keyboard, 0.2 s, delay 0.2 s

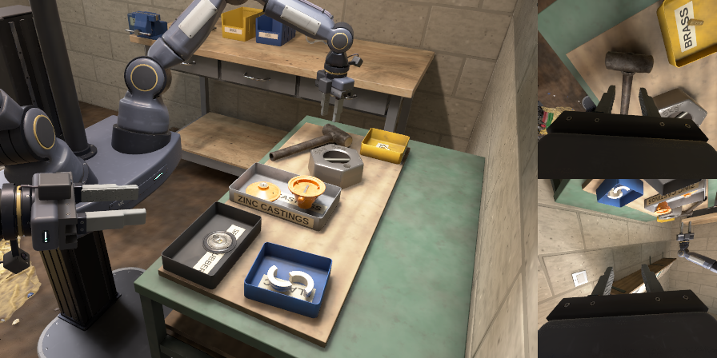R -175 352 462, 89 19 40, -41 0 91, 50. L 203 504 1131, 0 100 0, 56 0 -83, 42. Base. Camera 1501, 2 55 84, 100 -4 0

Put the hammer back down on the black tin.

L> f17
